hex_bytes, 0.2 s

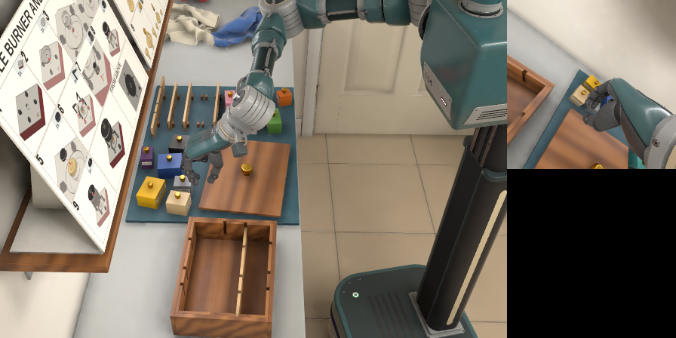R -114 945 942, -3 100 -1, -100 -3 6, 17, tips 15 31 124, 24 63 126, 7 63 125, -10 40 66, -21 39 59. Base. Camera 1043, 0 70 72, 100 0 0

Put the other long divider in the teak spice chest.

5D290881C7EA8087DFD1F800800800800800800800800800800800800800800800800800800
